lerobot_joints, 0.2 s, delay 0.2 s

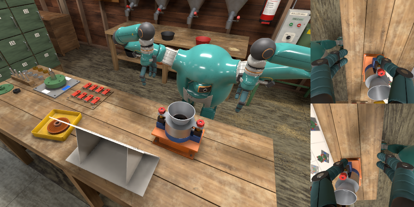R joints 140 83 -72 112 125 -108 -113, 396 -221 272, -1 -1 -100, -100 0 1, 69, tips 0 -44 146, 12 43 147, -12 43 147. L joints 154 84 -90 113 -53 102 63, 396 219 272, 0 0 -100, 100 1 0, 70, tips 0 44 145, 12 -42 147, -12 -44 146. Torso joints 373. Base. Camera 1025 134 726, -68 -34 -66, -44 90 -1
{"right_j1.pos": 140.1, "right_j2.pos": 83.1, "right_j3.pos": -71.8, "right_j4.pos": 112.2, "right_j5.pos": 124.7, "right_j6.pos": -108.4, "right_j7.pos": -113.3, "right_grip.pos": 55, "right_thumb_x.pos": 0.0, "right_thumb_y.pos": -43.6, "right_thumb_z.pos": 145.6, "right_index_x.pos": 11.5, "right_index_y.pos": 43.1, "right_index_z.pos": 146.6, "right_middle_x.pos": -11.5, "right_middle_y.pos": 42.8, "right_middle_z.pos": 146.5, "left_j1.pos": 154.2, "left_j2.pos": 84.5, "left_j3.pos": -89.6, "left_j4.pos": 113.0, "left_j5.pos": -53.1, "left_j6.pos": 101.9, "left_j7.pos": 63.2, "left_grip.pos": 55, "left_thumb_x.pos": 0.0, "left_thumb_y.pos": 43.6, "left_thumb_z.pos": 145.3, "left_index_x.pos": 11.5, "left_index_y.pos": -42.4, "left_index_z.pos": 146.9, "left_middle_x.pos": -11.5, "left_middle_y.pos": -43.6, "left_middle_z.pos": 146.2, "t1.pos": 372.6, "forward.pos": 0.0, "left.pos": 0.0, "turn_left.pos": 0.0}

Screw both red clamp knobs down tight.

{"done": true}
